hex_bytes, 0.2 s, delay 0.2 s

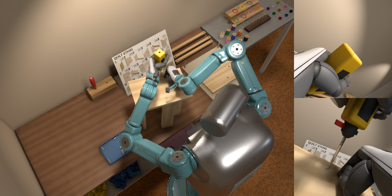R 78 1211 846, -33 90 28, -15 -34 93, 0, tips 21 44 81, 16 52 126, 6 43 75. L 79 1045 865, 80 -7 59, 59 -6 -81, 0, tips 17 -38 119, 21 -51 121, 6 -43 119. Base. Camera 2397, -2 86 51, 100 2 0

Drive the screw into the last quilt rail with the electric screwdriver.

8147FF7A67DA8097F9FFF800800800800800800800800800800800800800800800FFF800800800800800800800800800800800800
